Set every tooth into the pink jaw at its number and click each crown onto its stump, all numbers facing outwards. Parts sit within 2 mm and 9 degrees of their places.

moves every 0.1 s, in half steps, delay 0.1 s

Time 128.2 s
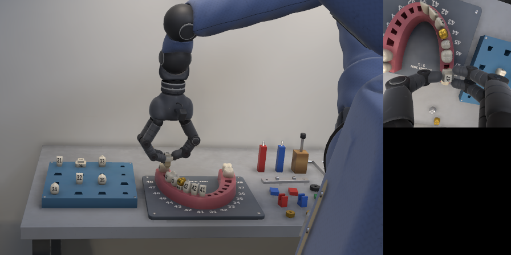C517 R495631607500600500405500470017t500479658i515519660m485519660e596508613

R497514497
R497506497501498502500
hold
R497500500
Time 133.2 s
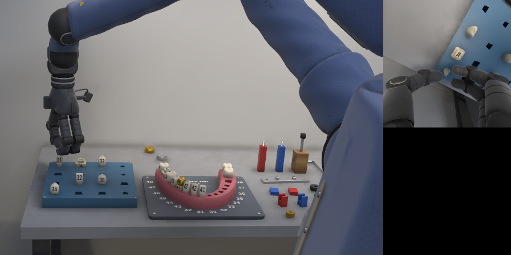C517 R424636623501600500557500418017t500479659i515519660m485519660e522502594

R499504498e511520520
Re506514513
hold
hold
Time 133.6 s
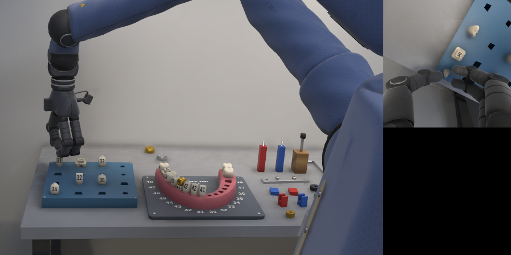C517 R424637623500600500557500418017t500479659i515519660m485519660e522504595

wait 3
R502500499
hold
R499500498
hold
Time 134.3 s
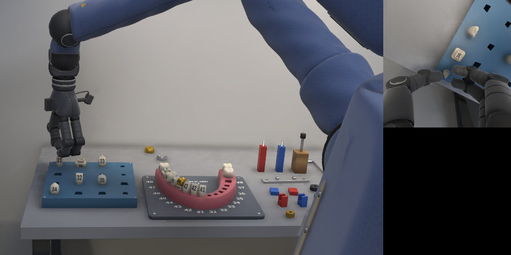C517 R424636623500600500557500418017t500479659i515519660m485519660e523504596

hold
R499514498
R499526498500498500500
R497532500
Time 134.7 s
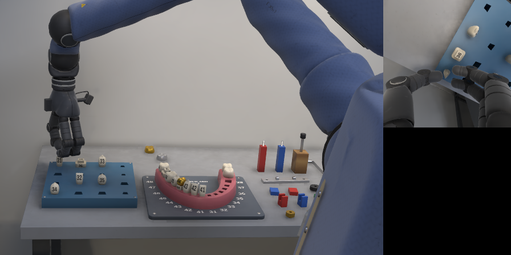C517 R424637623500600500557500418017t500479659i515519660m485519660e522504596

R497530500
R499522498
R499516498
hold
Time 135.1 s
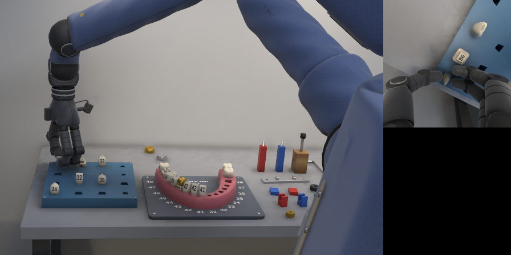C517 R424644624500600500558500418017t500479659i515519660m485519660e521507597

hold
Rt500504500i500496500m500496500
Ri500495500m500495500
Rt500504500i500495500m500495500
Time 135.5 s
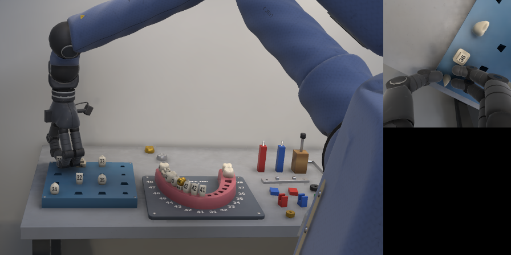C517 R424644624500600500558500418014t500481659i515518660m485518660e521508597

Rt500504500i500495500m500495500
Ri500495500m500495500
Rt500498500i500495500m500500499
Ri500495500m500500499
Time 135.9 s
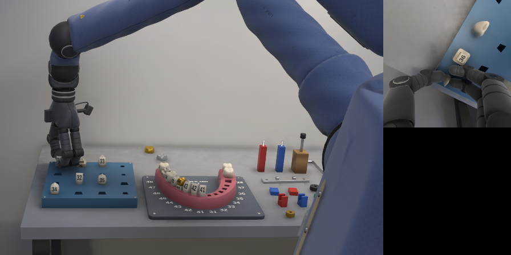C517 R424644624500600500558500418007t500484659i515512660m485515661e521507597

Rt500502499i500500499m500498499
R499502498t500505498i500500499m500496499
Ri500500499
Rm500495498
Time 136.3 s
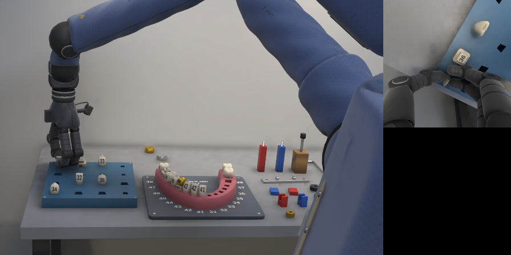C517 R424644624500600500558500418006t500484659i515510659m485515661e521508597

hold
hold
R499494498
R499484498
R497470497
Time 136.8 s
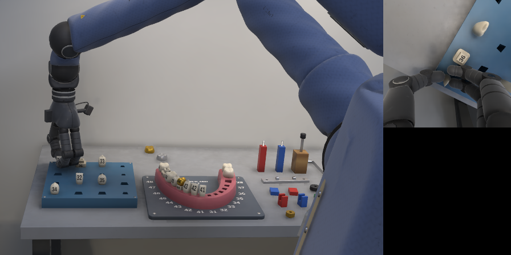C517 R424643624500600500558500418005t500484659i515509659m485515661e522507597

R497458497
R500442497e518488503
R507434497e531496513
R527438489e548492518
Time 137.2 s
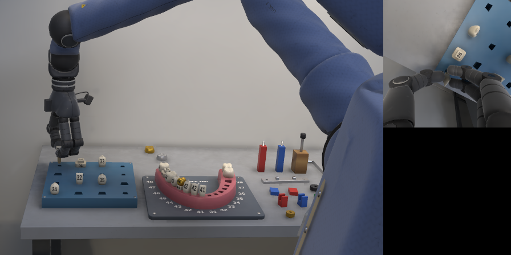C517 R424633623500600500558501418005t500484659i515509659m485515661e525503596

R551452477500496497500e565484520
R581472461500494497500e589482528
R605492452499492498500
R620502448499490498500
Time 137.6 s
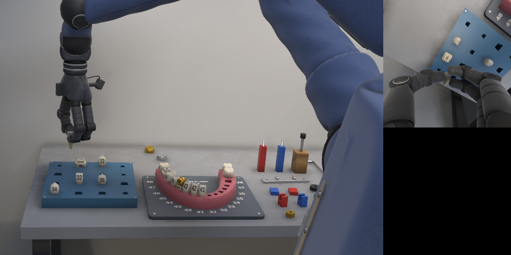C517 R434625619500600501560501420005t500484659i515509659m485515661e537499599

R621502446499490498500
R612502448499490498500e612494521
R603502453499492498500
R603502453499492496500
